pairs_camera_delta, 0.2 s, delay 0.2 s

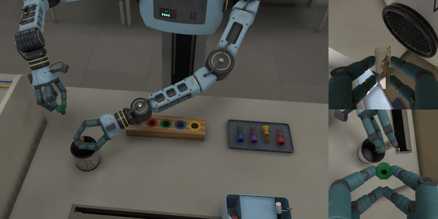R -349 -8 1093, 27 92 27, -21 33 -92, 18, tips 19 -16 130, 19 18 131, -19 5 126, -19 -5 126. L -271 101 1100, -89 45 -10, 43 89 14, 17, tips 19 15 130, 19 -18 132, -19 -17 132, -19 16 131. Base. Camera 1052, 0 -66 -75

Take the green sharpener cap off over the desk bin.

R: position x=-3 y=-6 z=+5 rotation rx=+2.1 ry=+5.0 rz=+4.0 grip=-15 thumb thumb_x=+0 thumb_y=+33 thumb_z=-20 index index_x=+0 index_y=-49 index_z=-41 middle middle_x=+0 middle_y=-33 middle_z=-30 ring ring_x=+0 ring_y=+34 ring_z=-30 | L: position x=+0 y=+0 z=+0 rotation rx=-22.0 ry=+11.2 rz=-2.8 grip=-15 thumb thumb_x=+0 thumb_y=-35 thumb_z=-23 index index_x=+0 index_y=+51 index_z=-43 middle middle_x=+0 middle_y=+50 middle_z=-43 ring ring_x=+0 ring_y=-48 ring_z=-41 | base forward=+0 left=+0 turn_left=+0.0
